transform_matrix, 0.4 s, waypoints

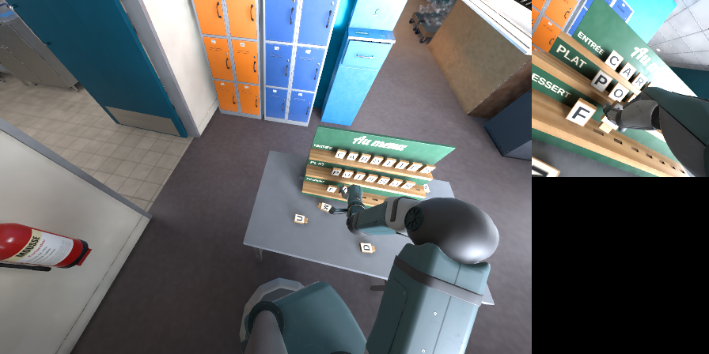R 451 464 86, 25 39 -89, 66 60 45, 0, tips 52 59 112, 21 42 64, 4 51 120. Base. Head 70 58. Camera -36 238 828, 18 50 -84, 94 -34 0
matrix: -0.705 0.662 0.253 0.451 0.701 0.599 0.388 0.464 0.105 0.451 -0.886 0.086; gripper: 0.000; thumb: 0.052 0.059 0.112; index: 0.021 0.042 0.064; middle: 0.004 0.051 0.120
base: 0.000 0.000 0.000
head: 1.220 1.005

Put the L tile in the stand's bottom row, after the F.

matrix: -0.682 0.716 0.151 0.459 0.721 0.623 0.304 0.477 0.123 0.316 -0.941 0.073; thumb: 0.047 0.062 0.112; middle: 0.004 0.049 0.119
head: 1.218 1.005
